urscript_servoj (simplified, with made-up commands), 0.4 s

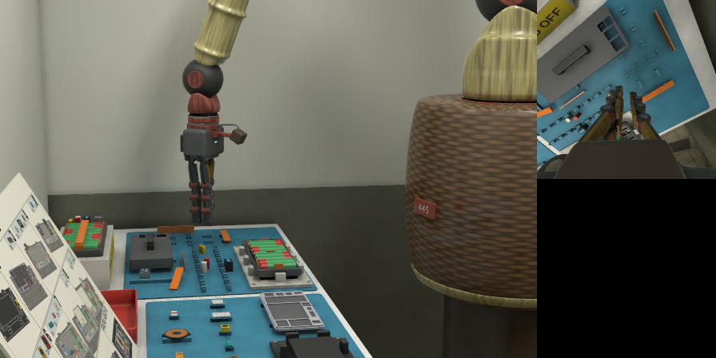R joints 41 54 6 99 0 21 5, 475 -388 897, 0 0 -100, -72 -69 0, 12. Torso joints 407. Base. Camera 1009 1130 1270, -40 -90 -18, -91 41 0
servoj([0.7205, 0.9448, 0.0981, 1.7233, 0.0038, 0.3735, 0.0870])
rq_move(232)
set_torso([0.407])
set_base([0.000, 0.000, 0.0000])

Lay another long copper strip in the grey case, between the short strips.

servoj([0.8327, 1.0793, 0.0471, 1.4887, -0.0049, 0.5163, -0.4634])
set_base([0.000, 0.000, 0.0001])
